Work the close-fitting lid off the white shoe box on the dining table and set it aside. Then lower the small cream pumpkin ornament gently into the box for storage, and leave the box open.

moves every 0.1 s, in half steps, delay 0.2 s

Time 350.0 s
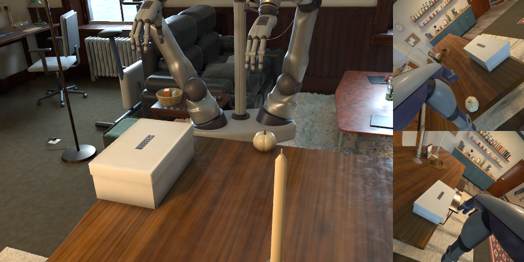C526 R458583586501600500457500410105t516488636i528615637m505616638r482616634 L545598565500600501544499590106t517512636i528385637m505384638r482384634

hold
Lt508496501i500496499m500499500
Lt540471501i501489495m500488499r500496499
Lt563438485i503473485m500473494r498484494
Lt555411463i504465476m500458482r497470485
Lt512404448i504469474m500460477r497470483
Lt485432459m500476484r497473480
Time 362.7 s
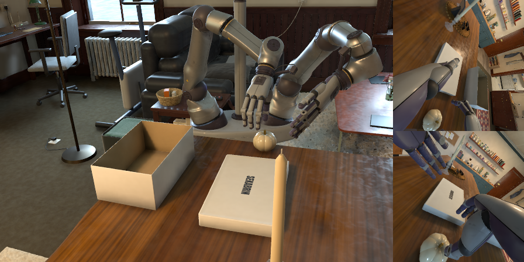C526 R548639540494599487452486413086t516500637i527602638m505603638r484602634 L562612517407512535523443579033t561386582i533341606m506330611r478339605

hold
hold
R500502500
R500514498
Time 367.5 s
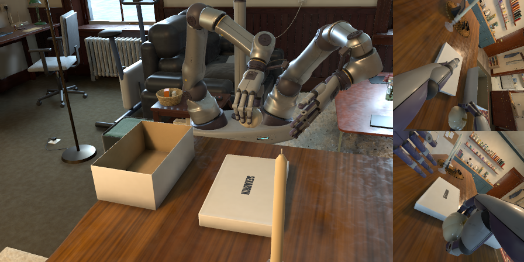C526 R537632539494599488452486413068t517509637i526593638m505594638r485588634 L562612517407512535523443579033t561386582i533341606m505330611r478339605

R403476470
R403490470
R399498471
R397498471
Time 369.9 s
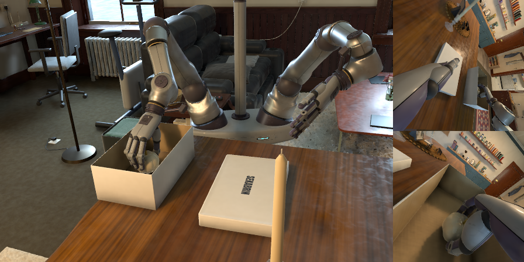C526 R454657515493599488450486414068t517509637i526593638m505594638r485588634 L562612517407512535523443579033t561386582i533341606m506330611r478339605

hold
Rt500511500i500494500m500496500r500499500
R500500500t500504500i500498500m500499500r500499500
Rt500499500i500501500m500501500r500501500
Rt500499500i500501500m500501500r500502500
Rt500498500i500502500m500502500r500503500
Rt500498500i500502500m500503500r500504500
Rt500494500i501506500m500506500r499508500
Rt500491500i501509500m500509500r499516500
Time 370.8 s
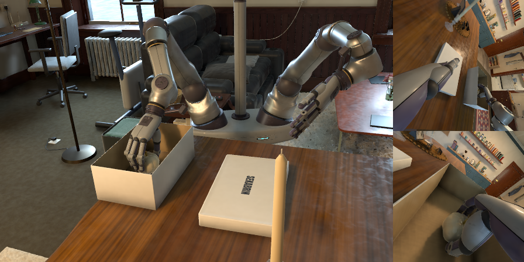C526 R454658515493599488450486414071t516507637i526595638m506595638r485589634 L562612517407512535523443579033t561386582i533341606m505330611r478339605

Ri501508500r499513500
hold
R500498500
R500486502
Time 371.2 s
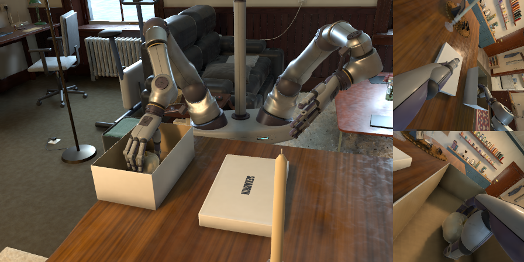C526 R454658515493599488450486414088t516498637i527603638m505604638r484603634 L562612517407512535523443579033t561386582i533341606m506330611r478339605

R501470504
R503448508
R503432510r500501500
R504418512
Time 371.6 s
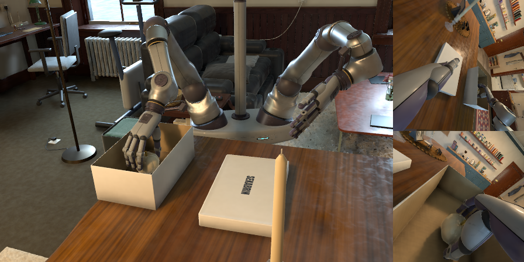C526 R454655515493599488450486414091t516497637i527604638m505605638r483605634 L562612517407512535523443579033t561386582i533341606m505330611r478339605

R502416514i500501500m500501500
R505416522
R508420531t500498500i500503500m500503500r500502500
R514426549
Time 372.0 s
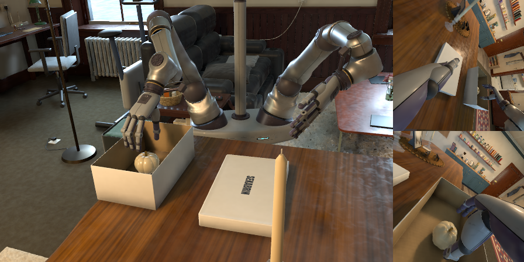C526 R454638518493599488450486414091t516497637i527605638m505605638r483606634 L562612517407512535523443579033t561386582i533341606m505330611r478339605

R519436566t500497500i500503500m500503500r500504500
R523444582t500497500i500502500m500502500
R523450586t500497500i500503500m500503500r500504500
R523456582t500498500m500503500
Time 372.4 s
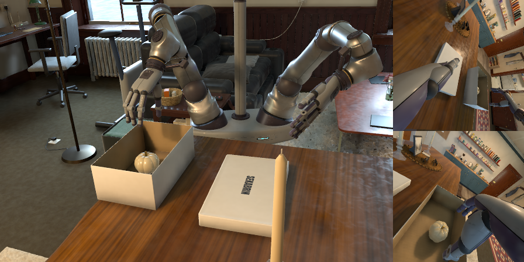C526 R457623529493599488450486414096t516495637i528608638m506608638r483608634 L562612517407512535523443579033t561386582i533341606m505330611r478339605

R520460576t500498500i500502500
R515472556502502500500
R509482535
R504492516
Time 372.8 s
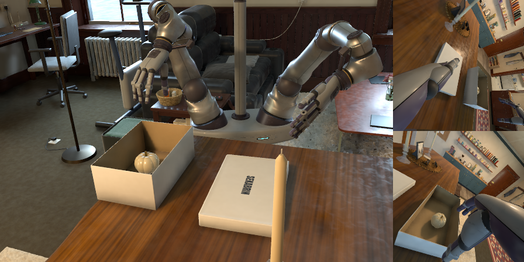C526 R461614545493599487451485414103t516492637i528611638m505611638r483612634 L562612517407512535523443579033t561386582i533341606m505330611r478339605

hold
hold
hold
hold
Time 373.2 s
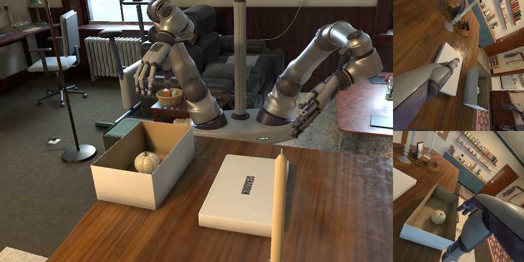C526 R463611551493599488450486415104t516491636i528612638m505612638r483612634 L562612517407512535523443579033t561386582i533341606m505330611r478339605

hold
hold
hold
hold
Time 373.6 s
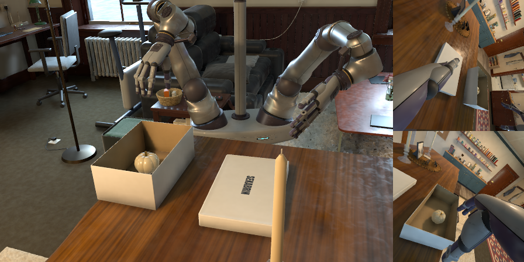C526 R463611551493599488450486415104t516491636i528612638m505612638r483612634 L562612517407512535523443579033t561386582i533341606m505330611r478339605

hold
hold
hold
hold
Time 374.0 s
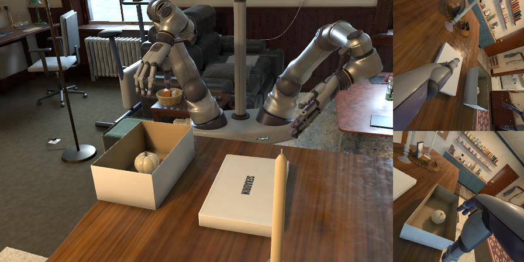C526 R463611551493599488450486415104t516491636i528612638m505612638r483612634 L562612517407512535523443579033t561386582i533341606m505330611r478339605

done
